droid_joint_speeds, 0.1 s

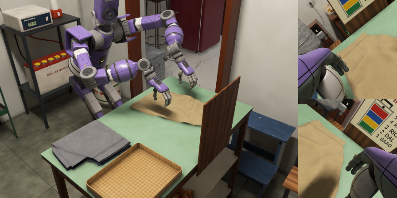R joints 105 33 -68 90 47 -76 49, 648 -109 905, 2 0 -100, 100 8 3, 70, tips 15 5 124, 21 89 125, 4 89 125, -13 90 122. L joints 142 32 -122 91 69 -47 66, 650 119 906, 3 -1 -100, -99 10 -4, 70, tips 15 -4 124, 21 -89 125, 4 -89 125, -13 -90 121. Torso joints 348. Base. Camera 1469 -1151 1766, -56 63 -54, 76 65 -2

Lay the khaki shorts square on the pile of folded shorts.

[-0.14, -0.17, -0.09, -0.17, -0.19, 0.06, 0.20, 0.28, 0.000, 0.000, 0.000, 0.000, 0.000, 0.000, 0.000, 0.000, 0.000, 0.000, 0.000, 0.000, -0.12, -0.25, -0.20, -0.16, -0.12, 0.07, 0.40, 0.27, 0.000, 0.000, 0.000, 0.000, 0.000, 0.000, 0.000, 0.000, 0.000, 0.000, 0.000, 0.000, -0.004, 0.000, 0.000, 0.00]
